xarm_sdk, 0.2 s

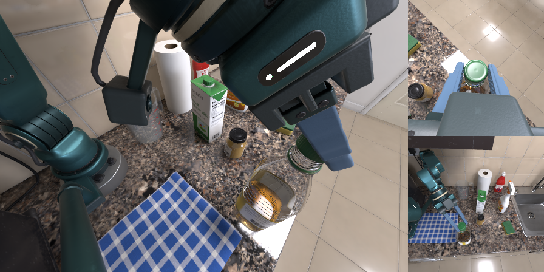R 200 -379 1201, 47 -52 -71, -74 -67 0, 35. Camera 58 -350 1311, 48 42 -77, 66 -75 0
arm.set_servo_cartesian([199.7, -378.7, 1201.0, 179.9, -44.8, -48.0])
arm.set_gripper_position(375)

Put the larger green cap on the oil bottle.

arm.set_servo_cartesian([199.7, -378.7, 1196.0, 179.9, -44.9, -48.0])
arm.set_gripper_position(269)
